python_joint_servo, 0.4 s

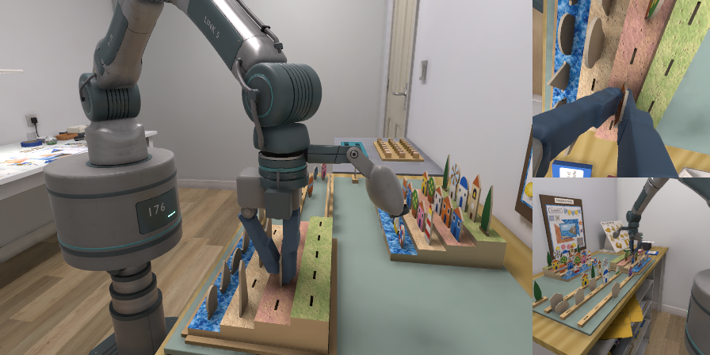R joints 21 50 79 0 50 54, 644 -232 66, 0 0 -100, 96 26 0, 2. Torso joints 170. Base. Camera 822 -616 335, -45 85 -29, 89 46 -3
arm.servo_j([0.361, 0.879, 1.381, -0.002, 0.877, 0.943])
arm.gripper.move(0.002)
torso.move(0.170)
base.move(0.000, 0.000, 0.000)

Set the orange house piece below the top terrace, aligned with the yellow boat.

arm.servo_j([0.361, 0.878, 1.377, -0.002, 0.882, 0.943])
arm.gripper.move(0.014)
